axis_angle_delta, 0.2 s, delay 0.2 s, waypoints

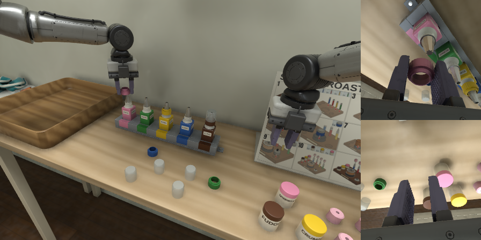R 109 -329 150, 0 0 -100, 0 -100 0, 24. L 191 181 161, 0 -1 -100, 60 -80 0, 33. Base. Camera -349 -199 422, 82 25 -51, 33 -94 6

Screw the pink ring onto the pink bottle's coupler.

right position: 0.1 -0.1 0.0
left position: 2.0 0.5 -0.6; rotation: 0.18 -0.06 0.98 2.7; gripper: 2.9
base: 0.0 0.0 -0.1
